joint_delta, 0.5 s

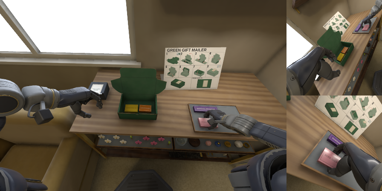R joints 93 86 -128 105 36 -25 56, 399 -408 27, 1 0 -100, 99 -12 1, 50, tips 16 13 124, 24 79 125, 7 79 125, -10 40 60, -21 40 55. L joints 82 70 -67 128 93 -75 5, 363 179 266, 1 -20 -98, -76 63 -13, 36, tips 16 -21 125, 24 -72 126, 6 -72 125, -10 -40 66, -21 -39 59. Torso joints 570. Base. Head -3 50. Camera 109 -5 647, 64 -3 -77, -5 -100 0

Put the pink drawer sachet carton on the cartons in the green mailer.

R474560562585552421533485t501518497i499491499m500491498r500501497l500501497 L499500500499500500500501t500500500i500500500m500500500r500500500l499500500 B500500500
